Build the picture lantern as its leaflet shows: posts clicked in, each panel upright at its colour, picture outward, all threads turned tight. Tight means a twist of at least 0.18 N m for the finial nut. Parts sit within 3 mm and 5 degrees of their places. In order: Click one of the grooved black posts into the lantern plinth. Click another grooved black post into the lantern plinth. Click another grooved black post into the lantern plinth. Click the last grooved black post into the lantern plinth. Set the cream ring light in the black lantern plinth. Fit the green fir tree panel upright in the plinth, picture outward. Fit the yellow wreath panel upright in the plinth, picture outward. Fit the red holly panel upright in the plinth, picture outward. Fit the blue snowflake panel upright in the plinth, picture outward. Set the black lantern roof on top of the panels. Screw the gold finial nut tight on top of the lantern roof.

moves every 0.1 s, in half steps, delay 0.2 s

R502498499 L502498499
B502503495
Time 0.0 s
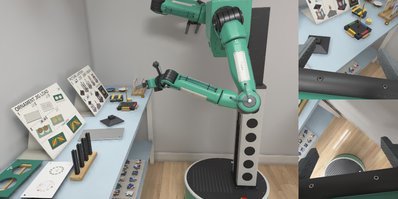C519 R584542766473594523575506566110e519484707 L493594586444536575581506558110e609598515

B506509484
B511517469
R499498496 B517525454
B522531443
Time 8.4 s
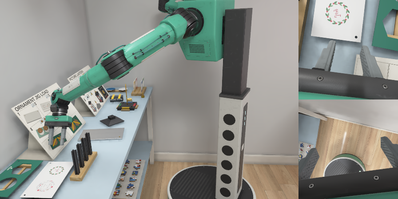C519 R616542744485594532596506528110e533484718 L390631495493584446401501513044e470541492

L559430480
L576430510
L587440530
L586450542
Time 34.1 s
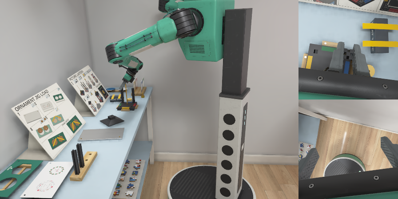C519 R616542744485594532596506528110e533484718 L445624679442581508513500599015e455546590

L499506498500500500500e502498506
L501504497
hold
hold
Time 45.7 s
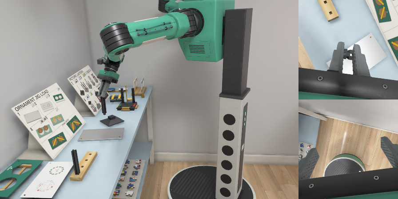C519 R616542744485594532596506528110e532484718 L437593550462584461428500570015e473517482

L525496607502528499500
L524498606502528499500
L526500605500526500500
L526502605500526500500
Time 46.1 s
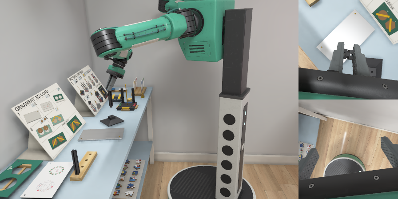C519 R616542744485594532596506528110e533484718 L442592574455584470445500583015e460522498

L524502606500528500500e459514598
L525504607500528500500
L526506605500526500500
L526508605502526499500
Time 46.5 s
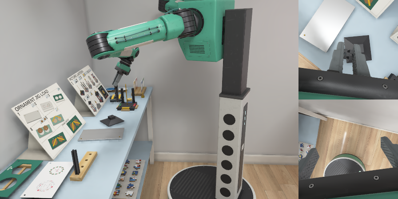C519 R616542744485594532596506528110e533484718 L448593601449584481465501594015e448528525

L526510605502528499500
L528514602500528500500
L528518602501528502500
L526522603503528501500e501512590
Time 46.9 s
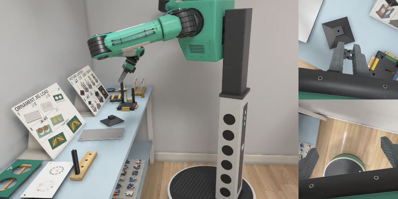C519 R616542744485594532596506528110e533484718 L453596621447584490483501599015e445531541

L524528599502526499500e505512584
L525540593502524499500e510518579
L524552585502522499500e516528572
L517562562502516499500
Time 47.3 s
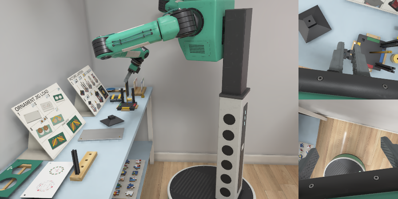C519 R616542744485594532596506528110e533484718 L459602644446584501503501600015e445534561

L511568536502508499500
L505560515500504500500
L500548500500502500500
L501532496
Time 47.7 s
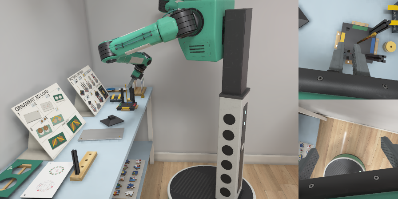C519 R616542744485594532596506528110e533484718 L462617657446584506513501599015e450543575

L501518496
L501508497
L501502497
hold
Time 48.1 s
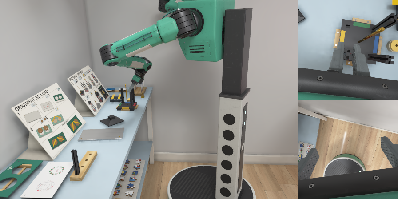C519 R616542744485594532596506528110e533484718 L462622657446584507513500599015e451546575

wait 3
L501500496
hold
L501498496
hold
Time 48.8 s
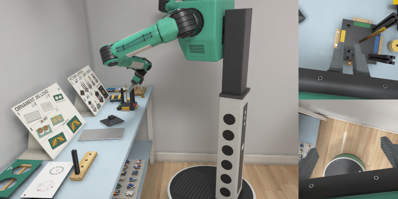C519 R616542744485594532596506528110e533484718 L462623657446584507513500599015e451546575

hold
L500502500
L498504501
L498506501
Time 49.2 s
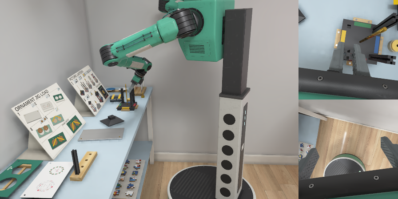C519 R616542744485594532596506528110e533484718 L462623656446584507513500599015e451546574

L500506500
L501508497
L501508497
L501506497
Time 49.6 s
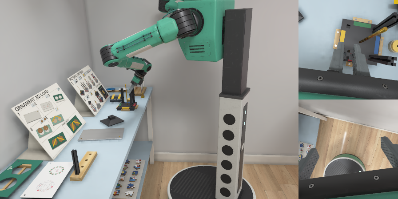C519 R616542744485594532596506528110e533484718 L462625657446584507513500599015e451547575

hold
L499500498
hold
hold
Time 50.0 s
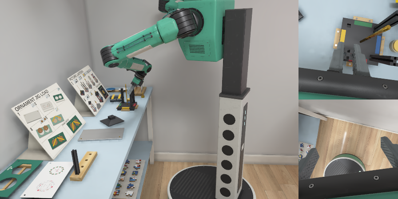C519 R616542744485594532596506528110e533484718 L462626657446584507513500599015e451548575

hold
L501504497
L501508497
L501514497
L501518497
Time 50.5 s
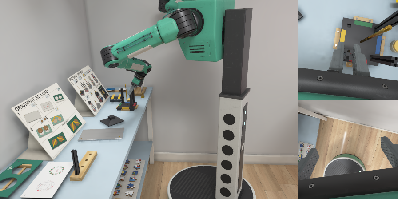C519 R616542744485594532596506528110e533484718 L462627657446584507513500599015e452548575

L501522497
L501524497
hold
hold
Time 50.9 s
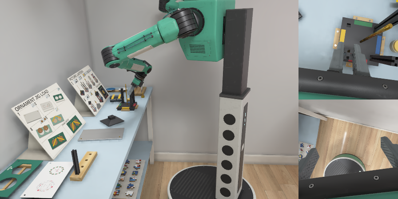C519 R616542744485594532596506528110e533484718 L462627657446584507513500599015e452548575

L501510496
L501498496
L501492497
L501486497
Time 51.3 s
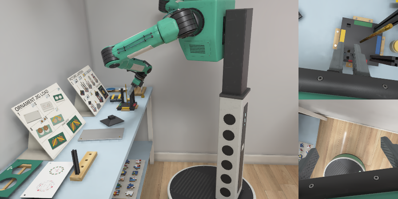C519 R616543744485594532596506528110e532485718 L462627657446584507513500599015e452548575

hold
hold
hold
hold
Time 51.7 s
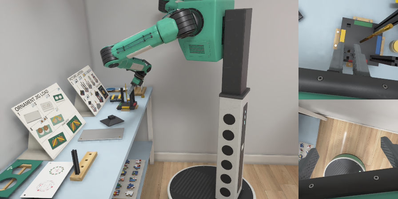C519 R616542744485594532596506528110e533484718 L462626657447584507513500599015e451548575

L501502497
L501508497500500500515
hold
hold
hold
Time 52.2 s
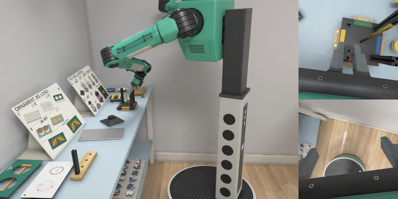C519 R616542744485594532596506528110e533484718 L462627657447584507513501599024e452548575

L501500497
hold
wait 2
L501474497
L501448496
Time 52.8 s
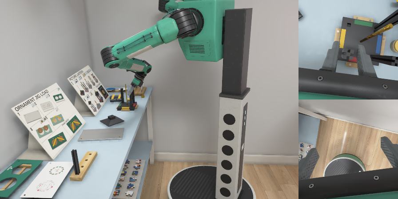C519 R616542744485594532596506528110e533484718 L462627657446584507513500599030e452548575

L498428488500498500500e482460489
L494418475500496500503e478452477
L486424448500490500500
L480434422500484500500
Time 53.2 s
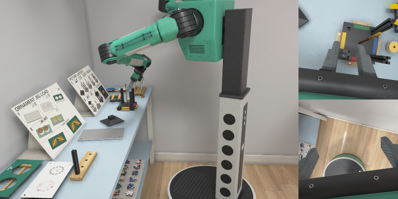C519 R616542744485594532596506528110e533484718 L461613654446584506512500599033e448540572

L475448407501478502500
L472460398501474502505
L474468395498474501500
L473472393498474501503
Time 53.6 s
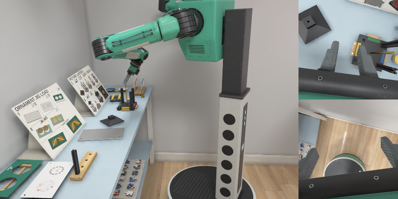C519 R616542744485594532596506528110e533484718 L456601635445584499497500600038e445534555

L473478393499474503500
L475482393501474502503e511478409
L476484394500474500500e516476409
L476484394498474501500e522480407
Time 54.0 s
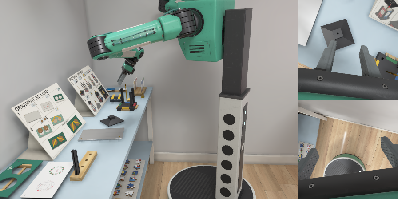C519 R616542744485594532596506528110e533484718 L449596612446583488477499597044e446530533

L477486392498472501500e528482410
L479486391498474501500e533476412
L479486393499474503500
L480488395499474503500
